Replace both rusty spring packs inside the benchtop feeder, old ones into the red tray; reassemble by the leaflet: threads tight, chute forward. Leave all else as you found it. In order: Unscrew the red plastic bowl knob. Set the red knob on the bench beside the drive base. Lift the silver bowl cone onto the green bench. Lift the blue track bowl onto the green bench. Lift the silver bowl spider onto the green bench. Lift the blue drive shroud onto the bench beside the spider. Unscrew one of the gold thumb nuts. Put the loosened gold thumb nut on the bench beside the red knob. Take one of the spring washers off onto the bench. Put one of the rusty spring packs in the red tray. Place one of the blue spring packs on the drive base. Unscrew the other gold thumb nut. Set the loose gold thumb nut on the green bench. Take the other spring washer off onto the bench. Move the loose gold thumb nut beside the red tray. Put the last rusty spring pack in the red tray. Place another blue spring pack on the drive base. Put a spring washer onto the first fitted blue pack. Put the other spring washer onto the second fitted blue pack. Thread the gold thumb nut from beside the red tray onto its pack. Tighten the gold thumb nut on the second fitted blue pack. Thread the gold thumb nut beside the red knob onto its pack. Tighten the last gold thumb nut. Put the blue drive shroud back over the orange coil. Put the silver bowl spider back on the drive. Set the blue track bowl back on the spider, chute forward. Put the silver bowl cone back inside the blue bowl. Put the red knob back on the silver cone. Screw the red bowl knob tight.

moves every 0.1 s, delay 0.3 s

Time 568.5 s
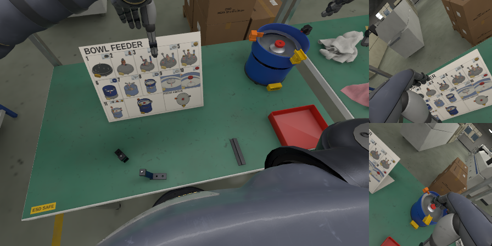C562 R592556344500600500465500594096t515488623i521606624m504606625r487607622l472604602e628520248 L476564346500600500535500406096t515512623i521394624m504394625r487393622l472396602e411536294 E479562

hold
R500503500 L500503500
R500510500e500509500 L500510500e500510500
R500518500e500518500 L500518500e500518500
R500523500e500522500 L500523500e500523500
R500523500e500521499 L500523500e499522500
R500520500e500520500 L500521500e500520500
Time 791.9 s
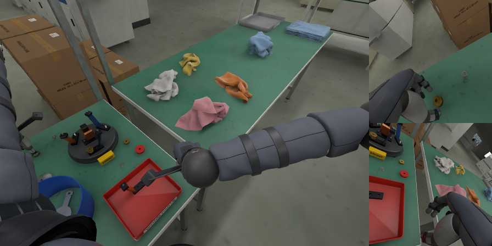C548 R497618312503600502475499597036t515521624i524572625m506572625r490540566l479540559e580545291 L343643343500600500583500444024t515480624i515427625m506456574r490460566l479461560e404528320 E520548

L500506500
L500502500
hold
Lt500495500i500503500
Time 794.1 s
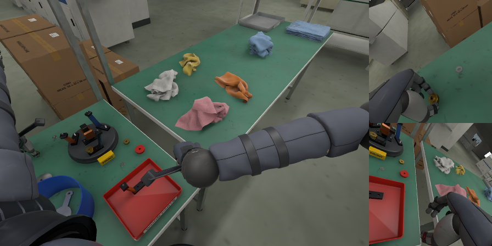C548 R497618312503600502475499597036t515521624i524572625m506572625r490540566l479540559e580545291 L343647343500600500580500441009t516469624i515435625m507456568r490460560l479460555e402532319 E520548

L500487500
L501477500500501500500
L501467500500502500500m500499498r499499499l500499499
L503459502500505500500
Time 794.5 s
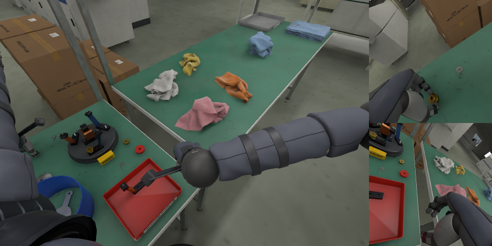C548 R497618312503600502475499597036t515521624i524572625m506572625r490540566l479540559e580545291 L343645343500600500581500441009t516469624i515435625m507456565r491460558l479460553e402529319 E520548

L504456503500508500500
L505455504500511500500r500498499
L505455505500513500500
L505459505500513500500
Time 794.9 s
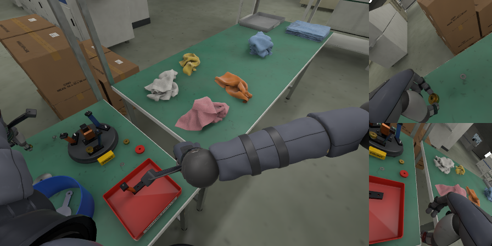C548 R497618312503600502475499597036t515521624i524572625m506572625r490540566l479540559e580545291 L344630344500600500577500436009t516469624i515435625m507455563r490459557l478458552e402514312 E520548

L504464504500512499500
L504468504500510499500
L503471503500509500500
L503472504500509500500t500484495e471503442
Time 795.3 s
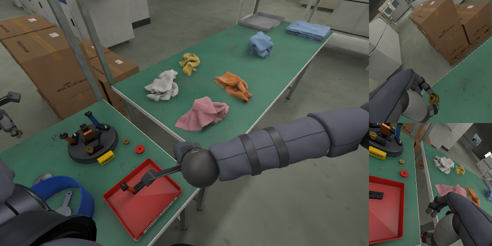C548 R497618312503600502475499597036t515521624i524572625m506572625r490540566l479540559e580545291 L346612346499600500564500423009t516469624i515435625m507455562r490457556l478458551e395499294 E520548

L504472504500509500500e475509449
L506465505500510500500e479511452
L506458506500512500500e482514456
L506454506500514499500e486515464
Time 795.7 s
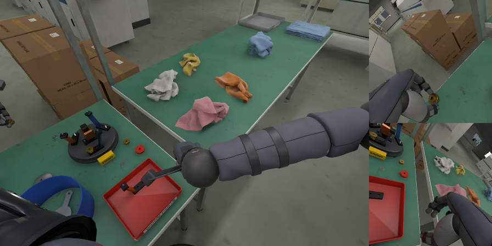C548 R497618312503600502475499597036t515521624i524572625m506572625r490540566l479540559e580545291 L347599348500600500553500415009t515469624i515435625m507455562r490457556l478458551e383499270 E520548

L506455506500514499500
L504470504500509500500
hold
hold
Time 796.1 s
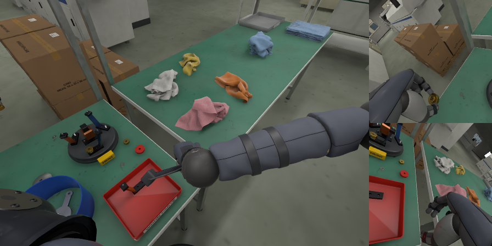C548 R497618312503600502475499597036t515521624i524572625m506572625r490540566l479540559e580545291 L349582350500600500537500407009t515469624i515435625m507455562r490457556l478458551e377505254 E520548

hold
R500490500 L500492500
R500482499 L501484499
R501486499 L503476499500501500500
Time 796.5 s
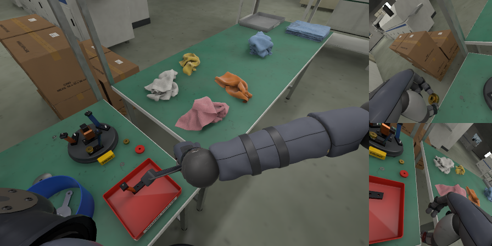C548 R497618312503600502475499597036t515521624i524572625m506572625r490540566l479540559e580545291 L350577350500600500532500405009t515469624i515435625m507455562r490457556l478458551e376505253 E520548

L509473499500504500500
L525477499500512500500
R500500501 L543484497500520500500
L557489496500526500500e496507487
